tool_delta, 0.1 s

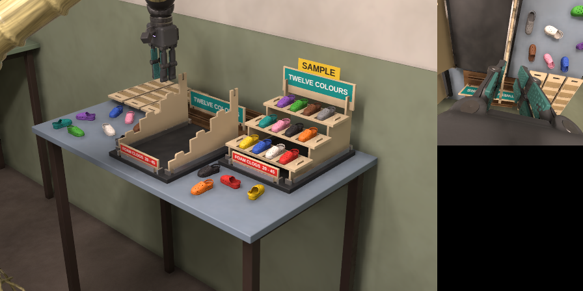R -170 595 1765, -1 100 2, -64 -2 77, 26. Base. Camera 793, -1 43 90, 100 2 0

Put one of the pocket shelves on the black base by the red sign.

R488531480501500519500 B500500500
